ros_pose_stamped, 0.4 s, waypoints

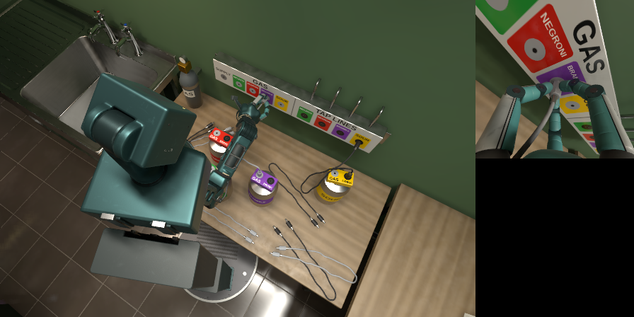R 589 -182 289, 85 -45 -28, -27 -82 50, 13, tips 0 -13 150, 15 9 150, -12 7 150. Base. Camera -132 -202 1293, 40 8 -91, 15 -99 -2
pose: {position: {x: 0.5892, y: -0.1821, z: 0.2891}, orientation: {x: 0.798, y: 0.024, z: 0.523, w: 0.297}}
gripper: {position: 0.0127}
thumb: {thumb_x: 0.0000, thumb_y: -0.0127, thumb_z: 0.1498}
index: {index_x: 0.0148, index_y: 0.0085, index_z: 0.1504}
middle: {middle_x: -0.0123, middle_y: 0.0071, middle_z: 0.1503}
base: {forward: 0.0000, left: 0.0000, turn_left: 0.000}

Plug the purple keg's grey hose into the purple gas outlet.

pose: {position: {x: 0.5892, y: -0.1815, z: 0.2895}, orientation: {x: 0.799, y: 0.024, z: 0.523, w: 0.296}}
gripper: {position: 0.0182}
thumb: {thumb_x: 0.0000, thumb_y: -0.0158, thumb_z: 0.1495}
index: {index_x: 0.0165, index_y: 0.0100, index_z: 0.1501}
middle: {middle_x: -0.0152, middle_y: 0.0082, middle_z: 0.1506}
base: {forward: 0.0001, left: 0.0000, turn_left: 0.000}
